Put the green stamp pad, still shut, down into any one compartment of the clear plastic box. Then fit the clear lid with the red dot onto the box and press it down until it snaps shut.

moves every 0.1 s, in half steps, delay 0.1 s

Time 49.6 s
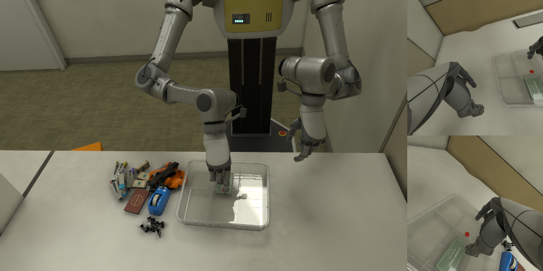C544 R496671382501600499500499400046t512508634i516594635m507547580r489543571e439641472 L549661394471594520479473594031t513482634i517417636m507453580r489456571e607656463

R470412537e462462498
R481442525
R493476513
hold
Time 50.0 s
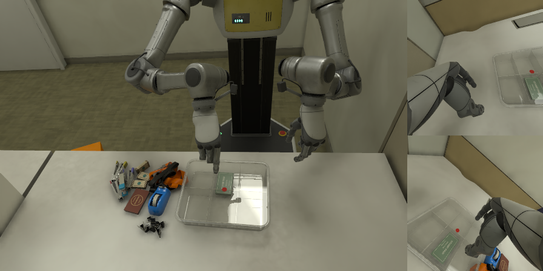C544 R491657387501600499500499400046t512508634i516594635m507547580r489543571e432635473 L549661394471594520479473594031t513482634i517417636m507453580r489456571e608656463

hold
hold
hold
hold
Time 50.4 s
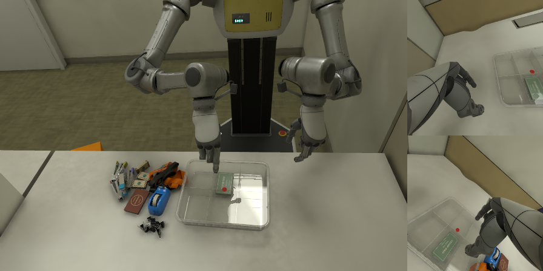C544 R492657387501600500500500400046t512508634i516594635m507547580r489543571e432635473 L549661394471594520479473594031t513482634i517417636m507453580r489456571e608656463

hold
hold
hold
hold
